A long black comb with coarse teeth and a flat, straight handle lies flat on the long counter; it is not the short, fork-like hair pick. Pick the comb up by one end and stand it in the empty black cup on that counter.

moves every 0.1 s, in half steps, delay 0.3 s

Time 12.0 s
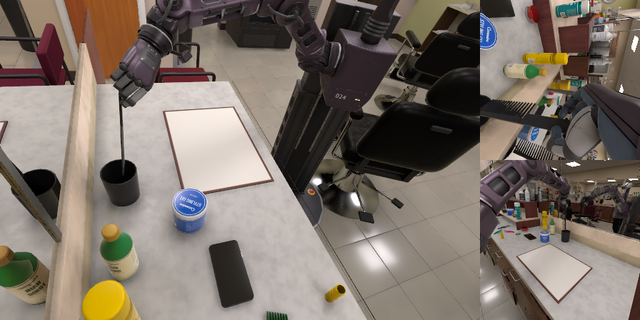C545 R453578358433572481527500404007t515526591i515554591m505538553r491536547l482535543e533538418

hold
R507504508
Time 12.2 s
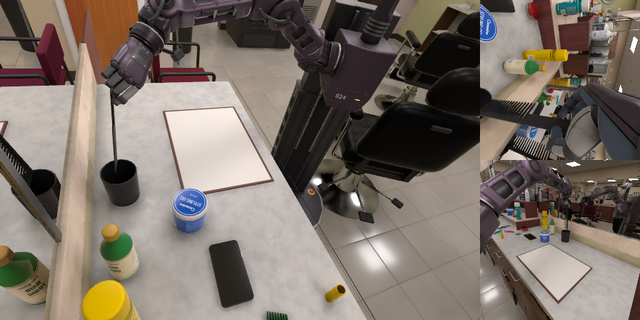C545 R451578359432571481527500404007t515526591i515554591m505538553r491536547l482535543e532539419

R509514513
R509536513
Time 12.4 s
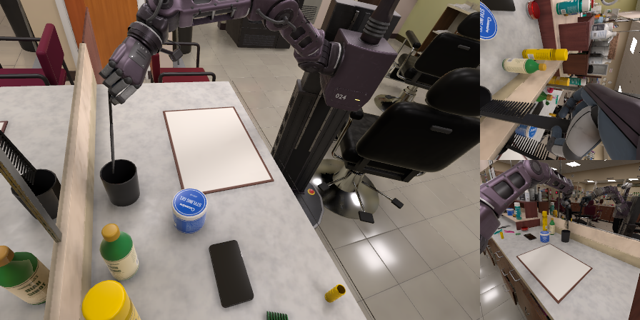C545 R451578359432571481528500404007t515526591i515554591m505538553r491536547l482535543e531539419

R506556507
R498572504
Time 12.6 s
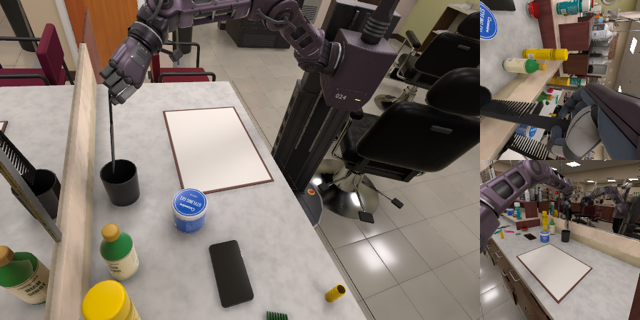C545 R451578359432571481528500404007t515526591i515554591m505538553r491536547l482535543e532538419

R494576499e486538482
R492576498e489548471
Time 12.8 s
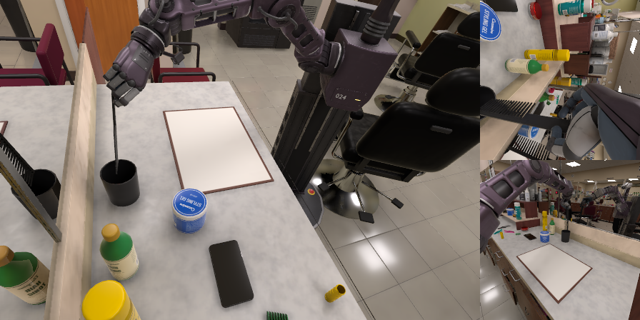C545 R452582360432571480528500404007t515526591i515554591m505538553r491536547l482535543e532538420

R496576498e493550468
R506570501e501540470
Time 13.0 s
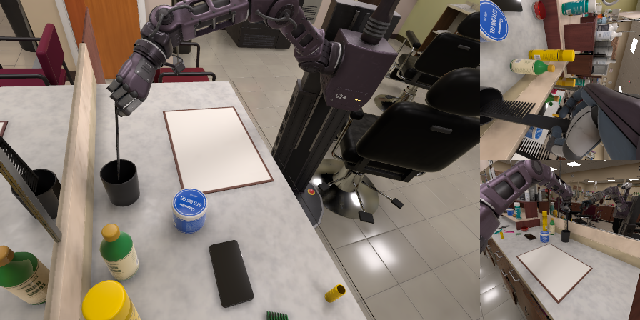C545 R451590360432571480527500404007t515526591i515554591m505538553r491536547l482535543e530541419

R519560507e507524477
R532540511
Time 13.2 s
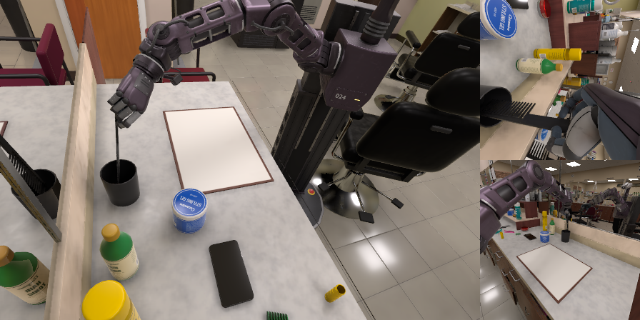C545 R450597360432571481528500404007t515526591i515554591m505538553r491536547l482535543e530545415

R541522512
R534512512
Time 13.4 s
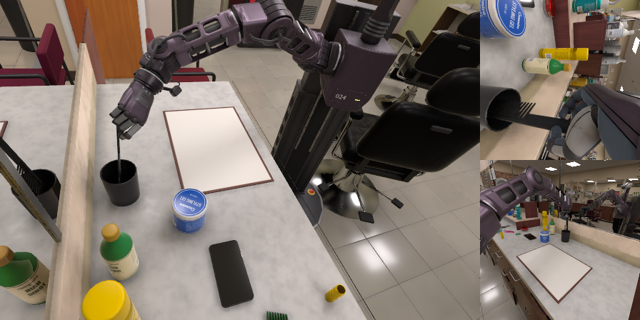C545 R450604360432571481527500404007t515526591i515554591m505538553r491536547l482535543e530548413

R523508508
hold
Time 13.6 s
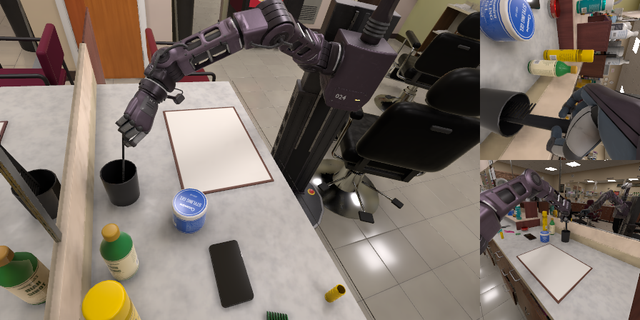C545 R454608361432571480527500404007t514526591i515554591m505538553r491536547l482535543e532546412

R504502502
hold
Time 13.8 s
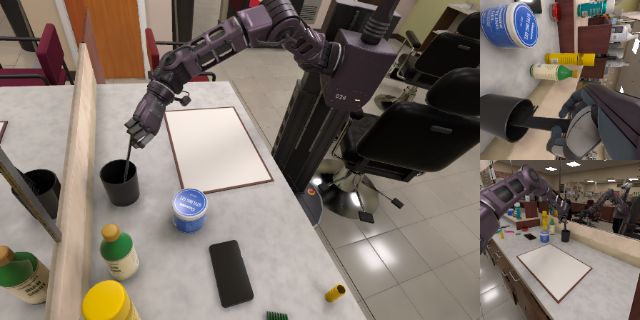C545 R457609362432570480527500404007t514526591i515554591m505538553r491536547l482535543e533544412

hold
hold
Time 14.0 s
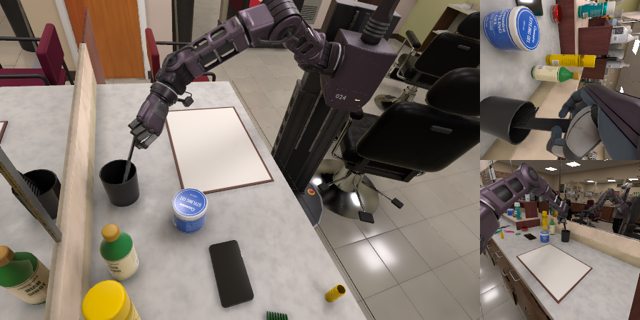C545 R457609362432571480528500404007t514526591i515554591m505538553r491536547l482535543e534544412

R504496502t501508496i501492496
R505494503t500502499i500498499
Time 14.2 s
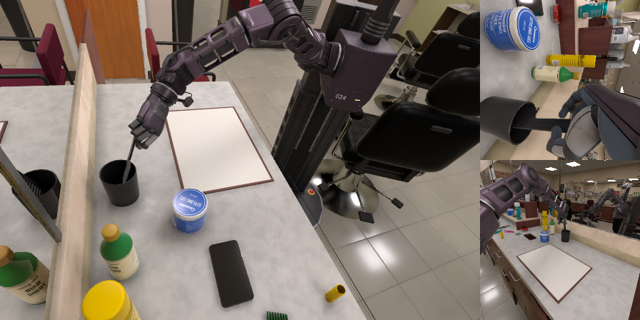C545 R457610362432571480528500404007t514526591i515554591m505538553r491536547l482535543e534544412

R506494501t500499500i500501500
R506492501t500496500i500504500
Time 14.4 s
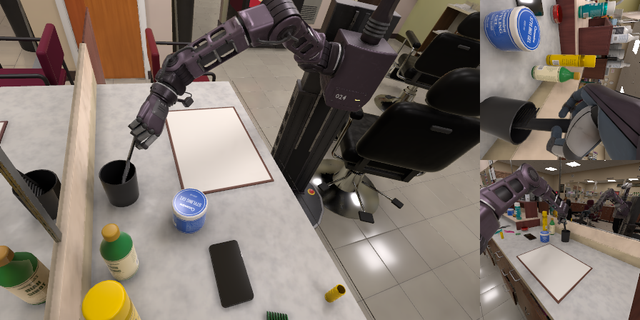C545 R457610362432571481528500404007t514526591i515554591m505538553r491536547l482535543e534544412

R510488502t499494500i499506500r500500501
R515482505t498485502i498517502m500499504l500500501
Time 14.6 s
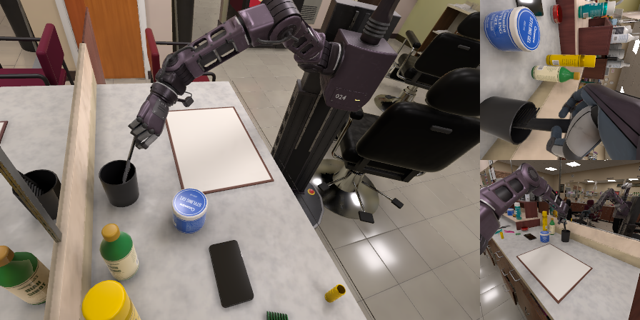C545 R458609362432571481527500404008t514525591i515554591m505538553r491536547l482535543e534544412

R527464508t498486502m500500505r500498505l501498503
R541446512m500500505r500499503l501498505
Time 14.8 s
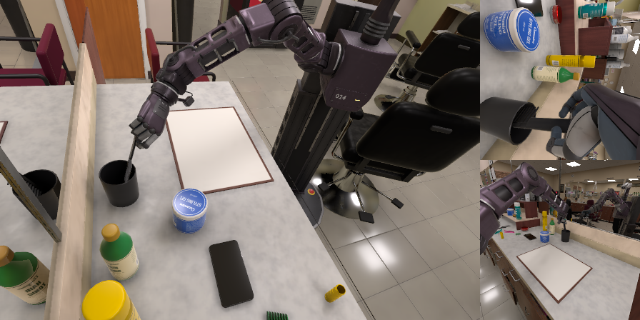C545 R458609362432571481527500404011t514523591i515556591m505538553r491536547l482535543e534543412

R556426517t500495500m500500505r500499505
R562418518m500499504r500500504
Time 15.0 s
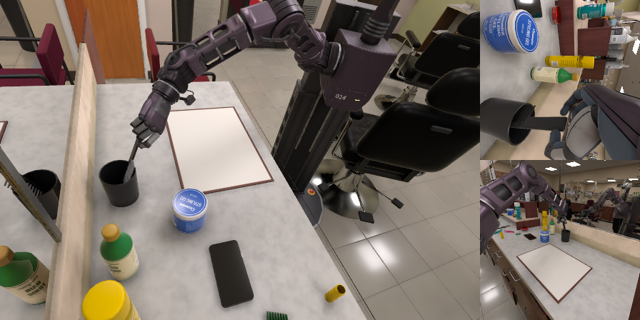C545 R460607363432571480528500404024t513515592i513566593m505537555r491536548l481535544e536540413

R558424518r500500504
R546440515m500500502r500500502l500500501
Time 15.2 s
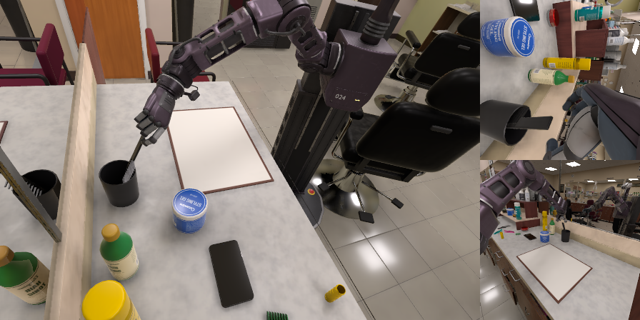C545 R464601364432571480528500404033t512509593i513571593m505537558r491534551l482533547e542534414

R529464509l500500501
Rl500500501
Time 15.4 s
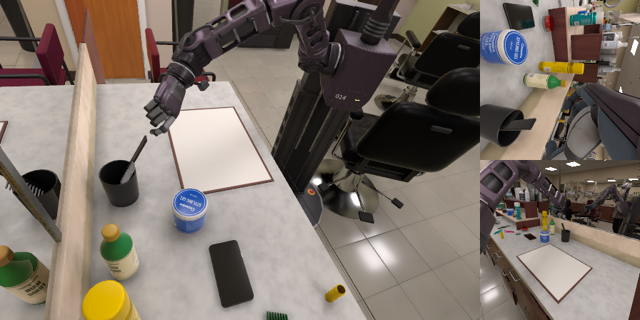C545 R470593366432570480528500404034t513508592i513572593m505537561r491534554l482533548e548528416

hold
hold
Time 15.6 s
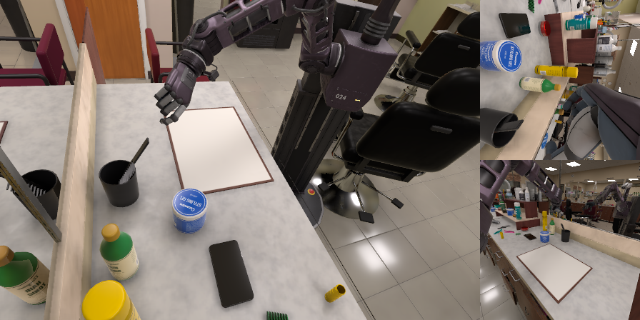C545 R474588367432571480528500404034t513507592i513572593m505536562r491534555l482533549e552525417

hold
hold
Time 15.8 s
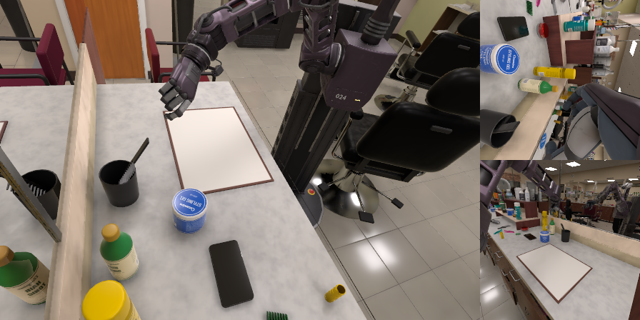C545 R474587367432571480527500404034t513507592i513572593m505537563r491534555l482533549e552525417

R504498500
hold
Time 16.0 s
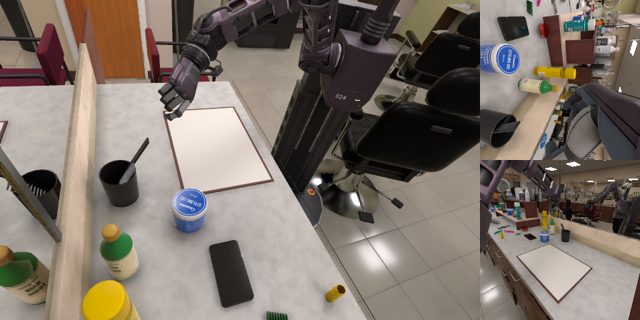C545 R474587367432571481528500404034t513507592i513572593m505537563r491534555l482533549e552525417

hold
hold
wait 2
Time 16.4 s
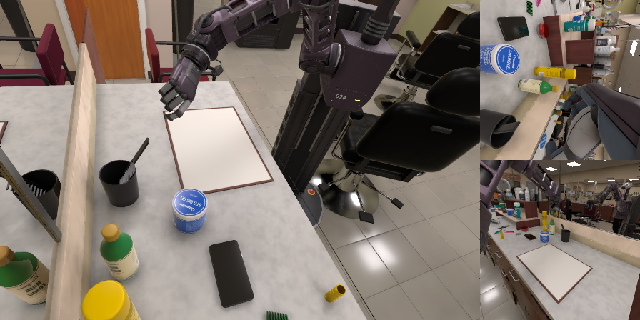C545 R474587367432571481528500404034t513507592i513572593m505537563r491534555l482533549e552525417

hold
hold
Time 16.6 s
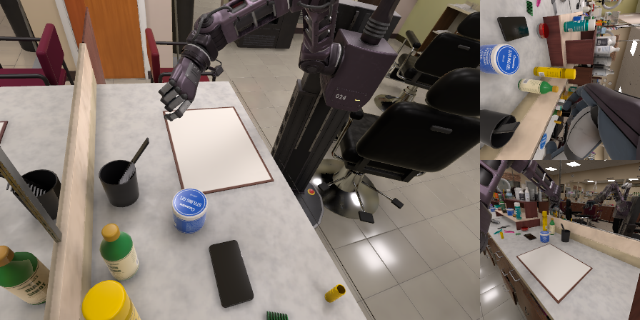C545 R474587367432571481528500404034t513507592i513572593m505537563r491534555l482533549e552525417

hold
hold
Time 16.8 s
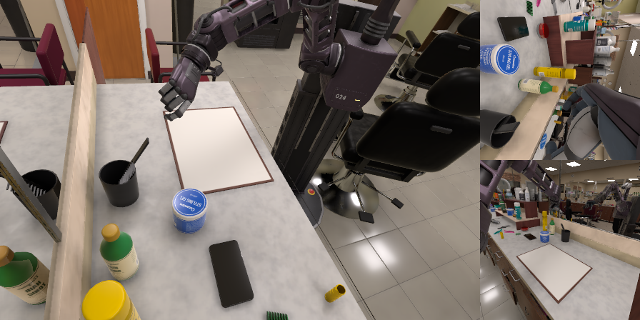C545 R474587367432571481528500404034t513507592i513572593m505537563r491534555l482533549e552525417

hold
hold
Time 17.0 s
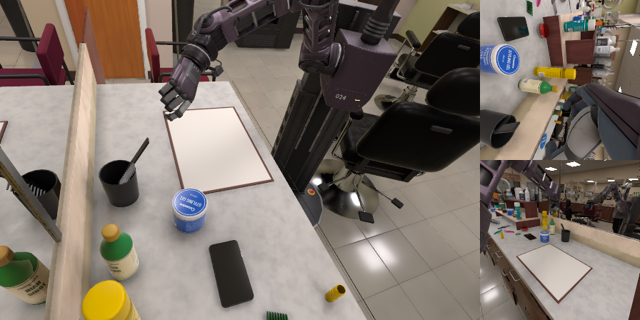C545 R474587367432571481528500404034t513507592i513572593m505537563r491534555l482533549e552525417

done
